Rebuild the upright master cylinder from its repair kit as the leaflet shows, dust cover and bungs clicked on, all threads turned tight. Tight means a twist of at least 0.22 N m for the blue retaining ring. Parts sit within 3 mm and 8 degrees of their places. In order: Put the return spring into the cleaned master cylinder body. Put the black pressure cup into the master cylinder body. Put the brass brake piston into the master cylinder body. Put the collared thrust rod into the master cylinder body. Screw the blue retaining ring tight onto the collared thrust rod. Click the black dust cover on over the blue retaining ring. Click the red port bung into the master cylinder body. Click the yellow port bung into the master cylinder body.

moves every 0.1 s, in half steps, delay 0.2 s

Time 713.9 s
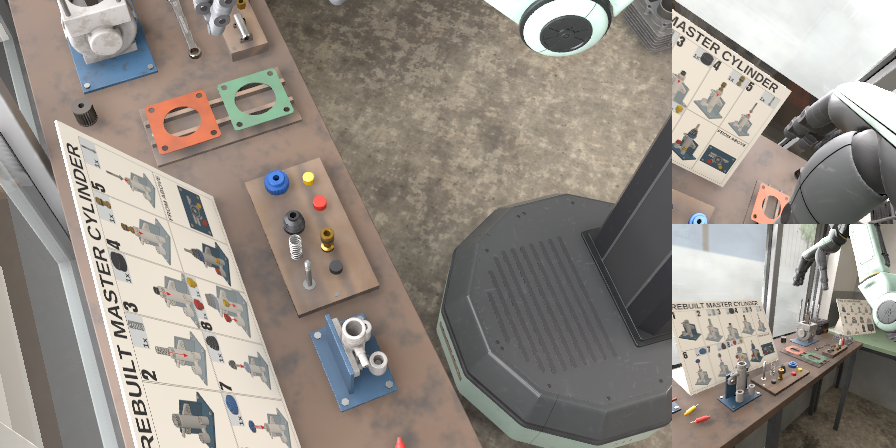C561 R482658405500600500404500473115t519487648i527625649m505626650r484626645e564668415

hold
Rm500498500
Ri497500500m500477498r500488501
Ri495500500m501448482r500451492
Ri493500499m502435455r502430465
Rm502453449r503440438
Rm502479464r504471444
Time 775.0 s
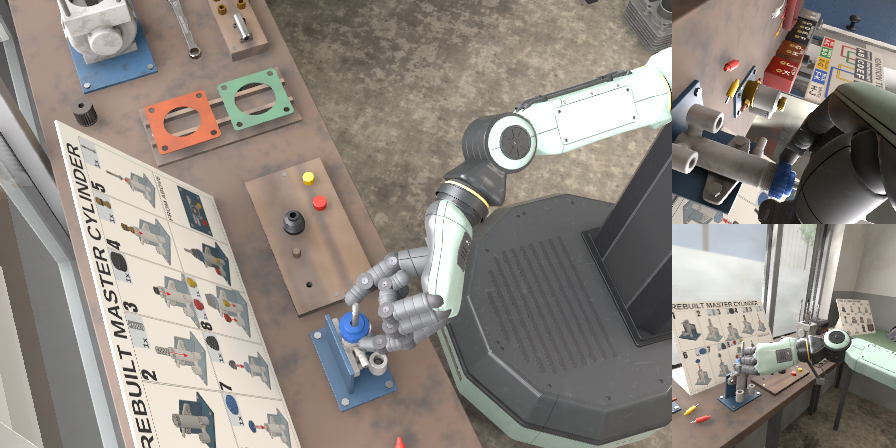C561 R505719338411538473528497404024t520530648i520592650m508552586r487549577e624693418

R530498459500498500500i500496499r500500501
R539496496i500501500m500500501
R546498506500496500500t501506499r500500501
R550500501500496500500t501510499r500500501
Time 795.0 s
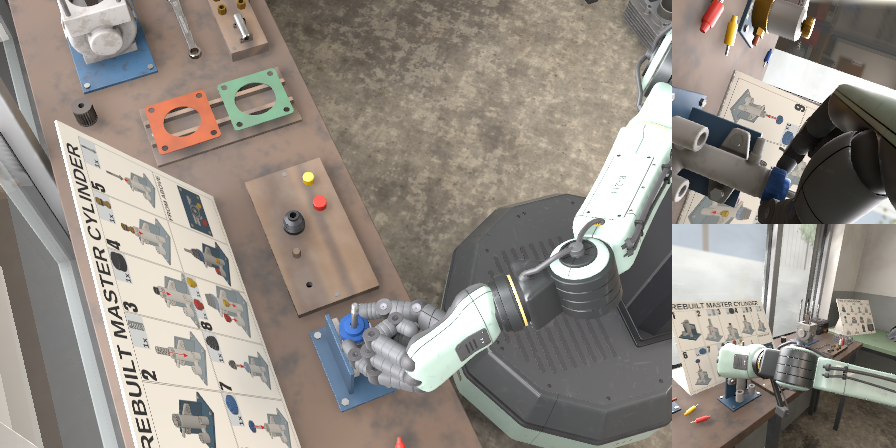C561 R506719334416538540457500410017t520530649i521579649m508554576r487552567e611694412

R499500502500500500500
hold
hold
hold
R500500500500500500500
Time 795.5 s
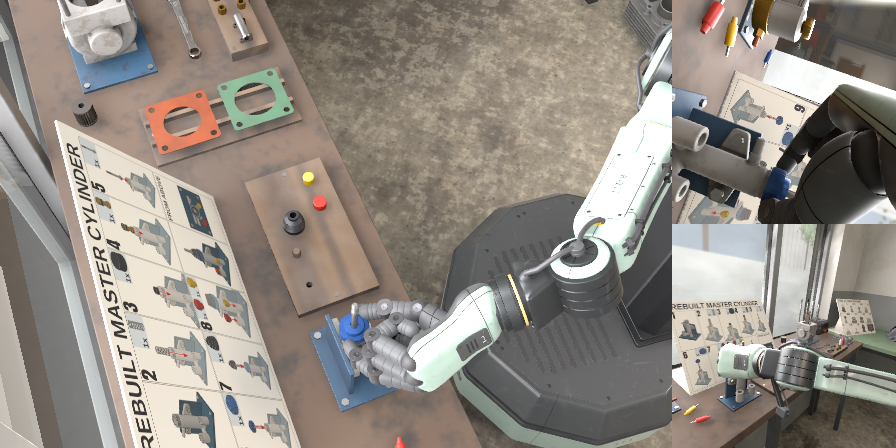C561 R506719334416538539457500409017t520531649i521579649m508554576r487552567e611694412

hold
hold
hold
R500500500500500500500
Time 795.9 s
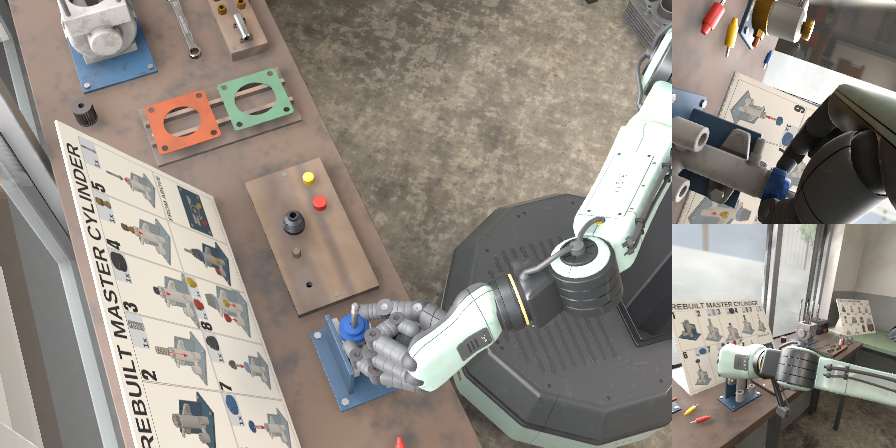C561 R507719334416538539458500409017t520531649i521579649m508554576r487552567e611694413

hold
hold
hold
Rt504524493i503481495
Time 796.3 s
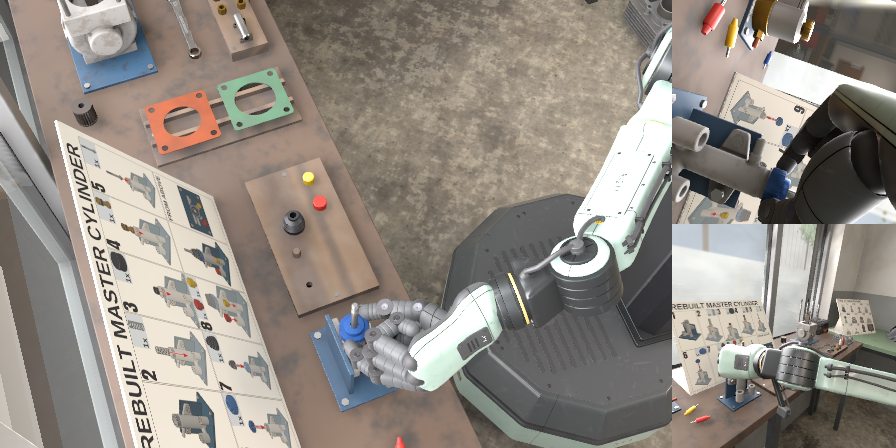C561 R507719334416538539458500409017t520531649i520579649m508554576r487552567e611694413

Rt501512497i501491498
Rt500499500i500500499
Ri500501500
hold
Rt501500500i500501500
Rt501499500i500501500
Rt500495500i499505500m500500501r500499501
Rt500494499i499507500m500499506r500498506
Rt499497500m500500507r500497508
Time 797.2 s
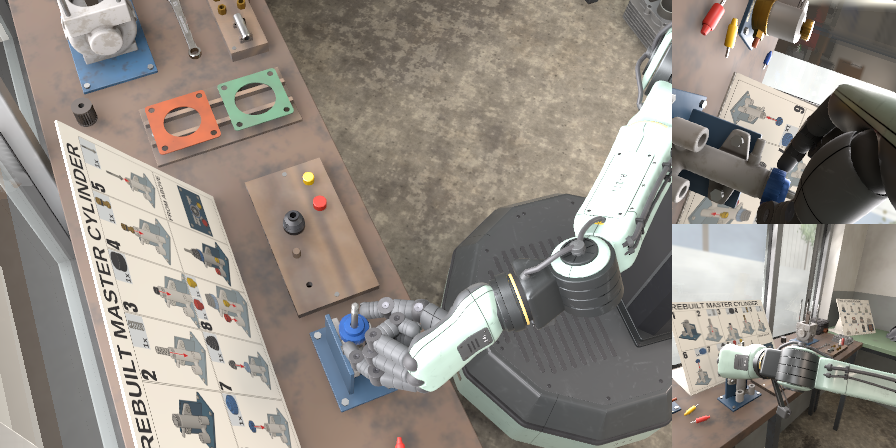C561 R507719334416538539458500409021t520528649i520581649m508554576r487552567e611694413

Ri500502501m500500507r500497508
Rm500500507r500499506
Rr500500504
hold
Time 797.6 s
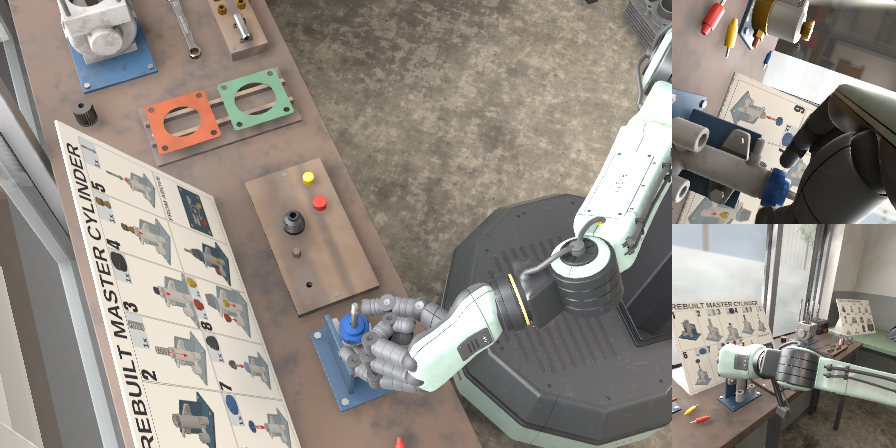C561 R507719334416538539458500409028t519524649i520588650m508554585r487548577e611694413

Rm499500502r500500502
Rt500501500i500499500m499499502
R505492497t500502500
R514480496501496498500
R521470498500486494500
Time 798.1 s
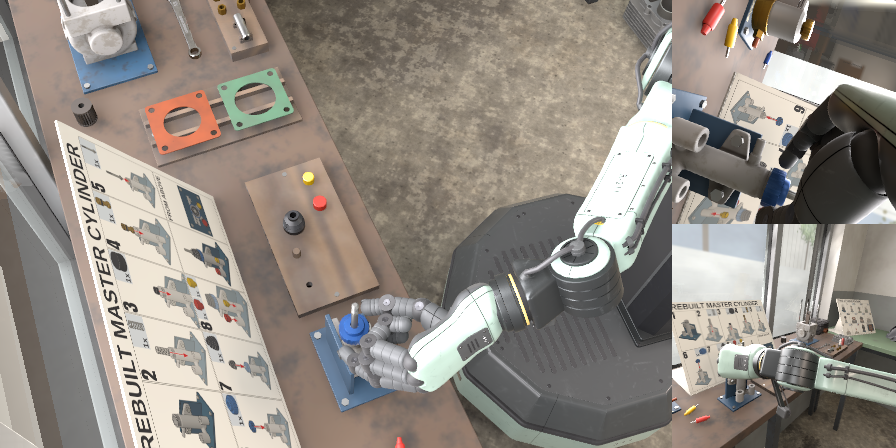C561 R507719334416538539458500409027t519524649i520587650m508553589r487548580e611694413

R527460502499476489500
R522460509497472489500
R514470521497474489500
R508478528499476491500
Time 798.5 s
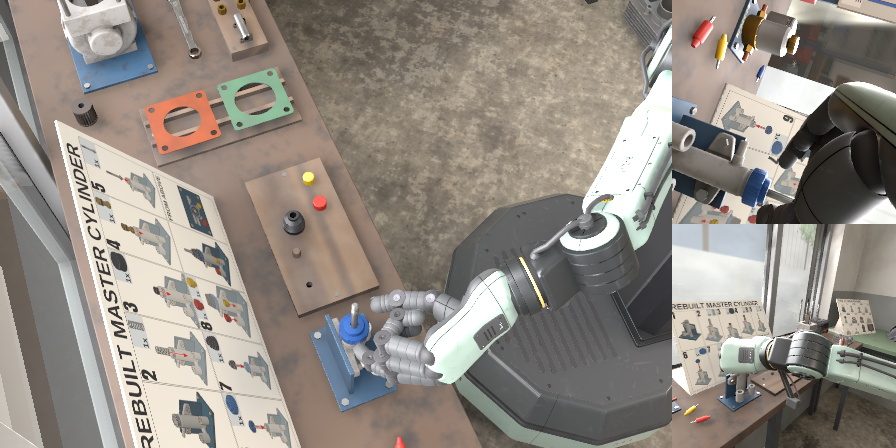C561 R511713333414542530468502405025t519526649i520587650m508552589r487548580e614694417

R501484530499476491500
R497492530499478491500
R495498530498482493500
R493500529498482493500
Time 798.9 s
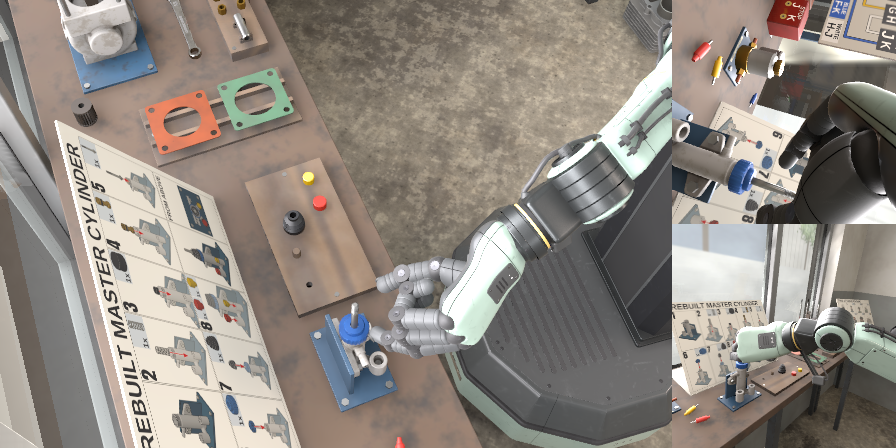C561 R513708337413549512487502401025t519526649i520587650m508552589r487548580e620693423

R490502530501480492500
R488504530501480492500
R489504528498480493500
R488506532499478491500
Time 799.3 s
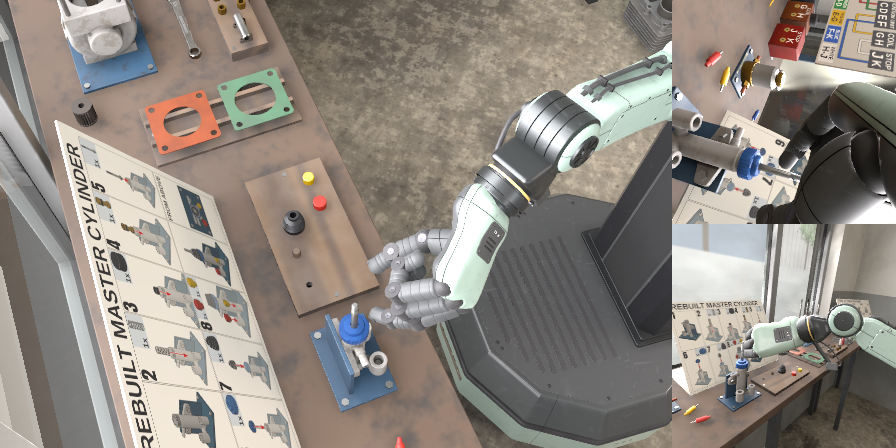C561 R512708344416554499503502400025t519526649i520587650m508552589r487548580e625693423

R483508539499474489500
R480512542497472489500
R477516547497472489500
R472520556499474489500
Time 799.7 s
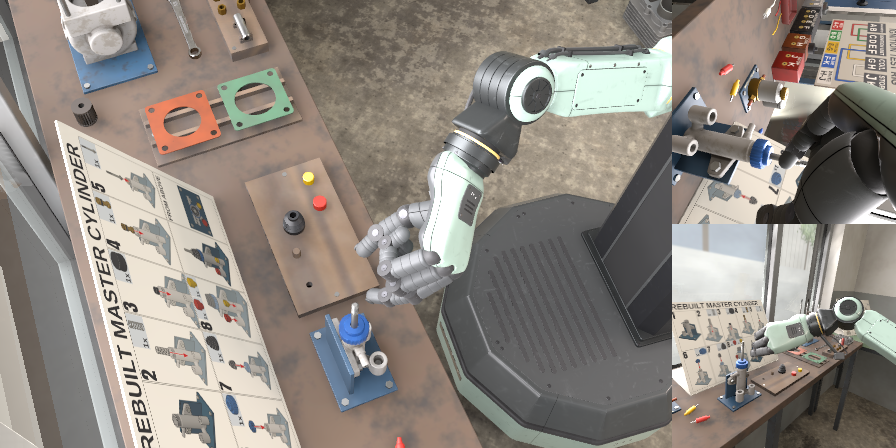C561 R510710350421559483521500402025t519526649i520587650m508552589r487548580e624693417

R463528570501484492500
R455538580
R452544583
R448548582
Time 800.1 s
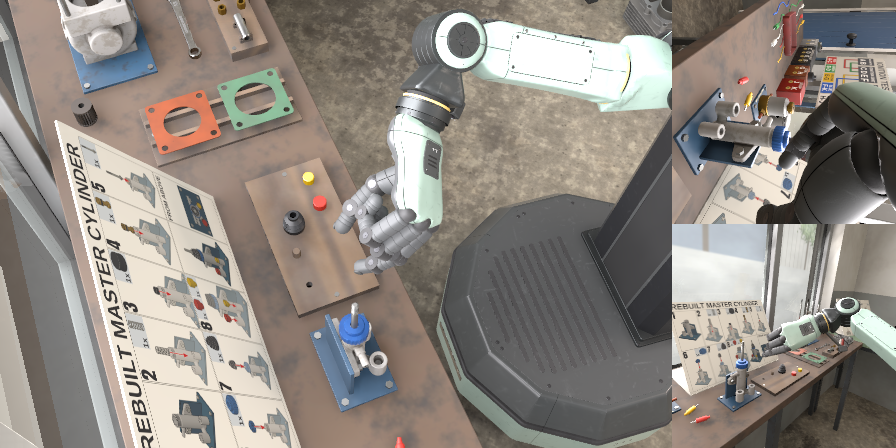C561 R504714363429563468538496408025t519526649i520587650m508552589r487548580e613694413

R446550575
R450550566
R461540542
R475526519
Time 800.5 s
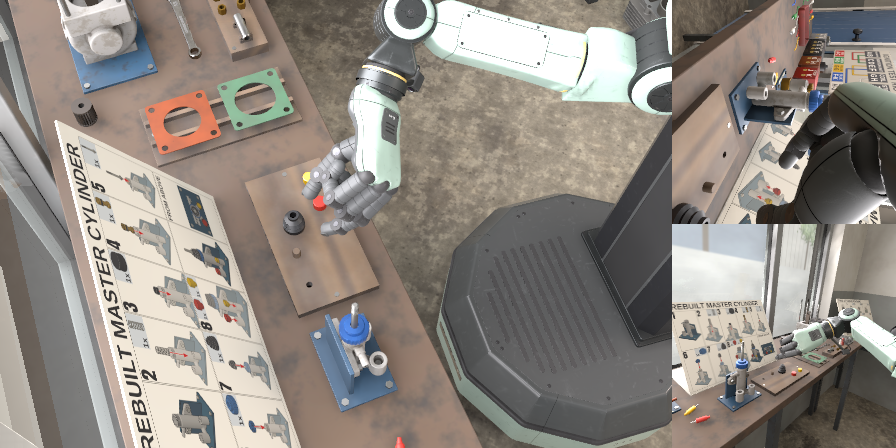C561 R493724381429563467539495408025t519526649i520587650m508552589r487548580e602694414

R488514505
hold
hold
hold
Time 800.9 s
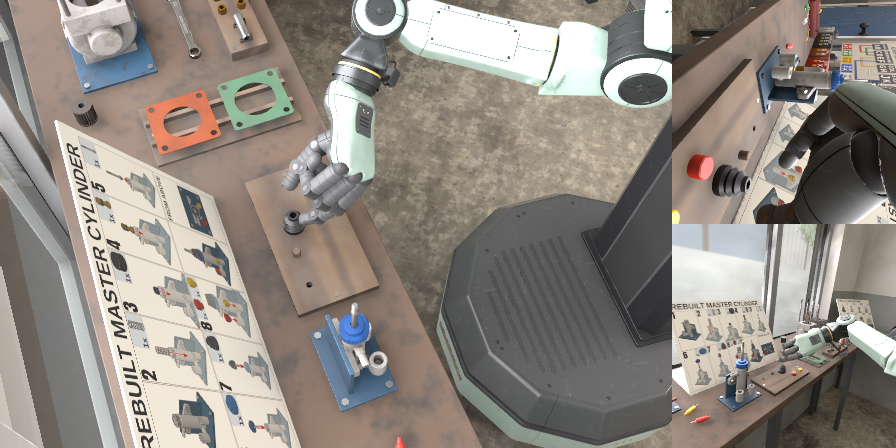C561 R486730387430563468538495408025t519526649i520587650m508552589r487548580e596693416

R496518499
R492536498
R493546496
R493548496t500502500i500497500
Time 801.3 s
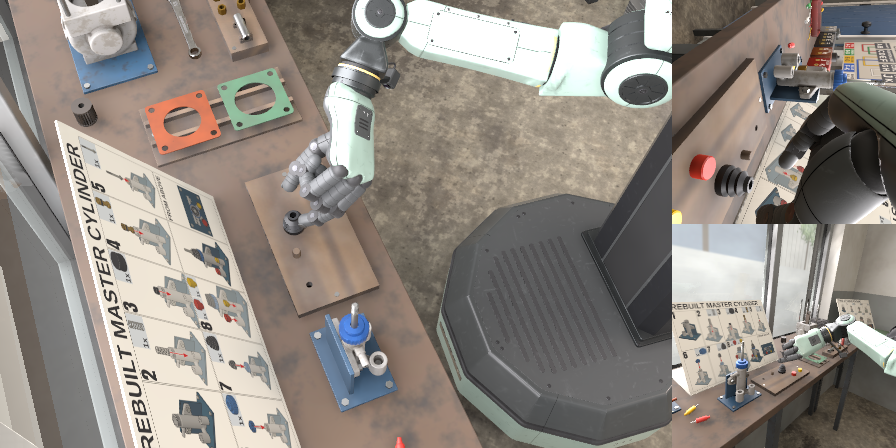C561 R486732387430564468538496408025t519526649i520587650m508552589r487548580e596693416

R494536498i500496499
R498522499t501508498i501491498m500500498r500500498
R500512500t500502500i500497500m501500500r500500499
Rt500504500i500497501m500500501r500500501
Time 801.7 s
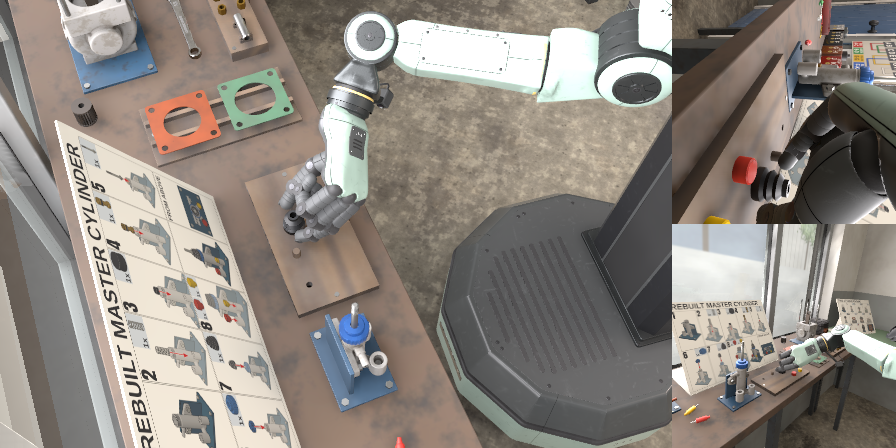C561 R484742386430564468538496408023t520527649i520585650m507552589r487548580e594692416

Ri500498501r500500501
Rt499503500i500495500
Rt499504500i500494500
Rt500504500i501494500
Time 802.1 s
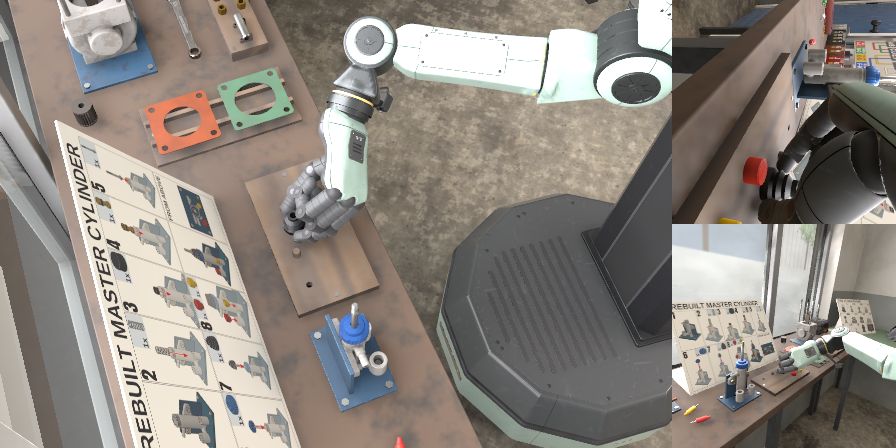C561 R484743386430564468538496408016t520532649i521580650m508552589r487548580e594692416

Rt501504499i501495499m500500499
Rt502510497i502490496m500500497r500500497
R500498500t502517495i502484494m500500496r500500496
R500484500t501518495i502483494m500500496
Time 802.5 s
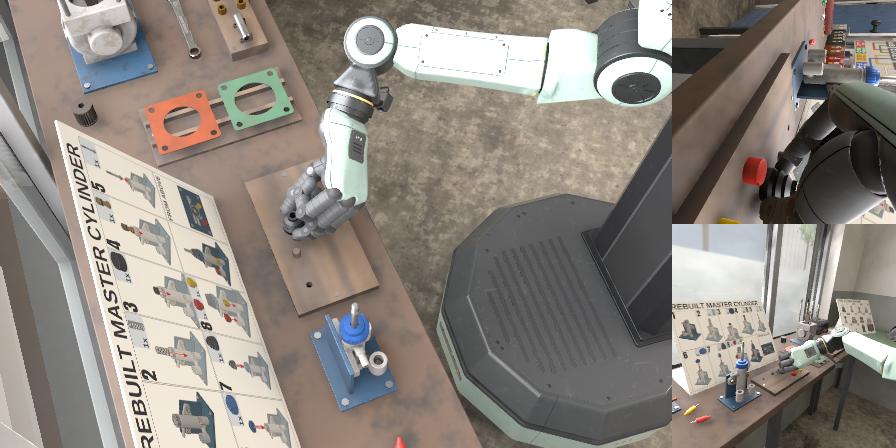C561 R484743386430564468538496408013t519533649i521577651m508552590r487548580e594692416

R500466500t501514496i502486496m500500496r500500496
R502438492t500507498i501492498m500500496
R509418480m500500496r500500497
R516414463t500508499i501491498m500500496r500501497
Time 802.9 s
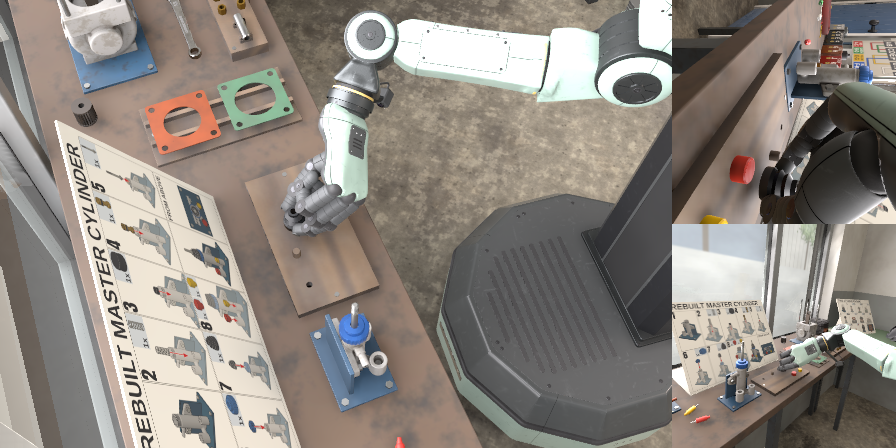C561 R485738386430564469538496407010t520535648i521576650m508552584r487548575e595693416

R523420447t501511498i502489497m500500496r500501497
R526426437t501513497i502487496m500500496r500501497
R528432431t501515496i502485496r500501497
R530438428t501517495i502483495m500501498
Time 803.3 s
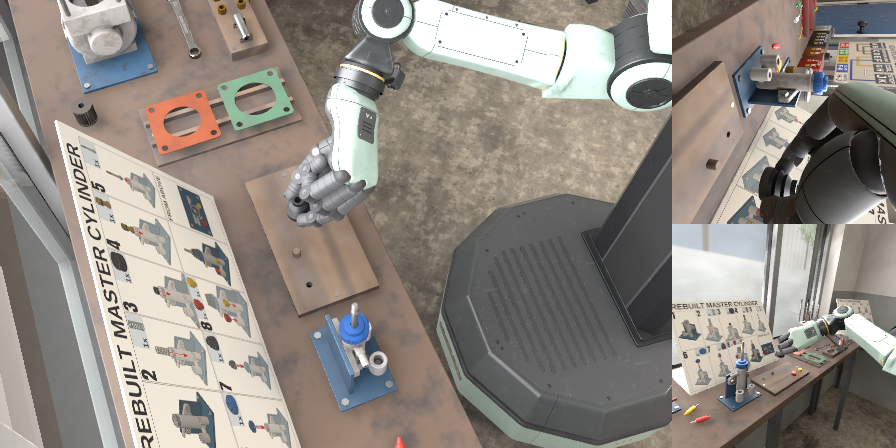C561 R488721378430564469538496407011t520534648i521576650m508552580r487549571e598693414

R531440424t501519495i503481494r500501498
R533444422t501515496i502484495m500501499r500502499
R536450421t502517495i503482494m500501499
R536456419t502518495i503481494
